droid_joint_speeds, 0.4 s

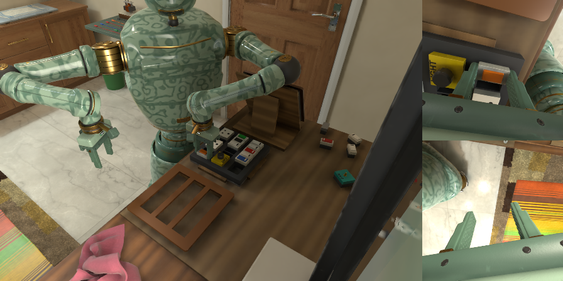R joints 114 79 -103 135 -124 104 148, 381 -318 111, 0 0 -100, 83 -56 0, 57. L joints 107 14 -105 112 -119 91 -163, 404 15 58, -1 1 -100, -81 -58 0, 45. Torso joints 213. Base. Camera 1133 -191 740, -73 24 -64, 31 95 -1

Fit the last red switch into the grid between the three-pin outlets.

[0.00, 0.00, 0.00, 0.00, 0.00, 0.00, 0.00, 0.48, 0.02, 0.00, 0.01, 0.01, 0.02, 0.01, 0.00, 0.48, 0.000, 0.000, 0.000, 0.000]
